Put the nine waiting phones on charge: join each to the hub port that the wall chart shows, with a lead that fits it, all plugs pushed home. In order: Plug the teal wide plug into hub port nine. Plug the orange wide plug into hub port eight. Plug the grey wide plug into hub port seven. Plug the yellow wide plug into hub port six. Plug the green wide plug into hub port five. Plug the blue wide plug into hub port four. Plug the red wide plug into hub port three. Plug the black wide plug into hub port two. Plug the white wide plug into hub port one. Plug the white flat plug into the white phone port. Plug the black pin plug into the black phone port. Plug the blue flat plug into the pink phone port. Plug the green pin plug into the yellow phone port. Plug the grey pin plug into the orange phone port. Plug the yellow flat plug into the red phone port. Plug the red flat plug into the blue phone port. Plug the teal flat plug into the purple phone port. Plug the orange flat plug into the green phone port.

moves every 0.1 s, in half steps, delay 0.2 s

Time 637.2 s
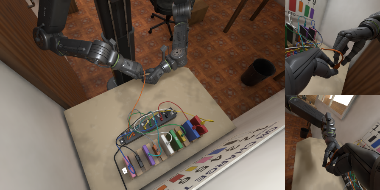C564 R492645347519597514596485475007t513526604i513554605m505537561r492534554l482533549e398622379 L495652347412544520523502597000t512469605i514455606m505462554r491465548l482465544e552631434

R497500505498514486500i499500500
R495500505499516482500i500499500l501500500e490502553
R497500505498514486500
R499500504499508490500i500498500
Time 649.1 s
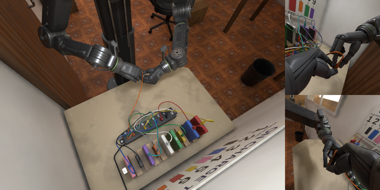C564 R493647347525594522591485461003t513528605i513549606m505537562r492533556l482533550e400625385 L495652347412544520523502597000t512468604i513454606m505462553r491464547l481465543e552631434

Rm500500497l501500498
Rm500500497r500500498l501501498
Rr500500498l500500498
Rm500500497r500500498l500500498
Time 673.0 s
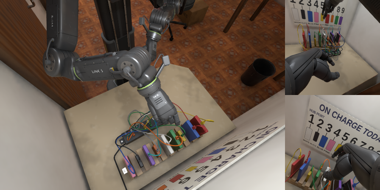C564 R519611288535593491539477411031t513509604i512569605m506536562r492534556l482533550e429606333 L493637356429566476460490591012t512478605i513443605m505464562r491466556l482467550e542635453

R475494573485502498500e466512520
R484496548491502498500
R493498527
hold
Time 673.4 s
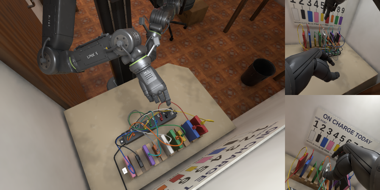C564 R514609302536591480536467413031t513509604i512569605m506536562r492534556l482533550e421609338 L493637356429566476460490591012t512478605i513443605m505464562r491466556l482467550e542635453

hold
hold
hold
hold
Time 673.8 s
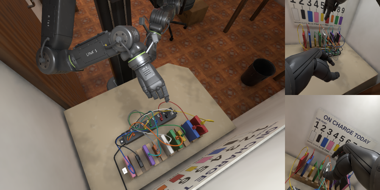C564 R513609304537591479536466413031t513509604i512569605m506536562r492534556l482533550e420610339 L493637356429566476460490591012t512478605i513443605m505464562r491466556l482467550e542635453

hold
hold
hold
hold
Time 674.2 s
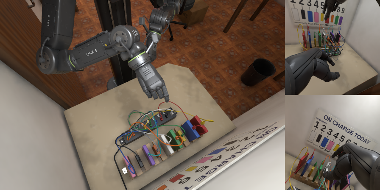C564 R513609304537591480536466413031t513509604i512569605m506536562r492534556l482533550e420610339 L493637356429566476460490591012t512478605i513443605m505464562r491466556l482467550e542635453

hold
hold
hold
hold
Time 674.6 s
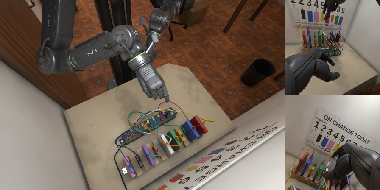C564 R513609304537591480536466413031t513509604i512569605m506536562r492534556l482533550e420610339 L493637356429566476460490591012t512478605i513443605m505464562r491466556l482467550e542635453

hold
hold
hold
hold
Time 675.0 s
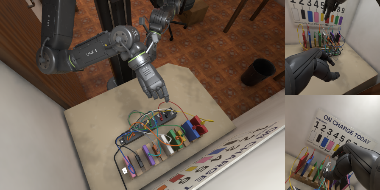C564 R513609304537591480536466413031t513509604i512569605m506536562r492534556l482533550e420610339 L493637356429566476460490591012t512478605i513443605m505464562r491466556l482467550e542635453

done
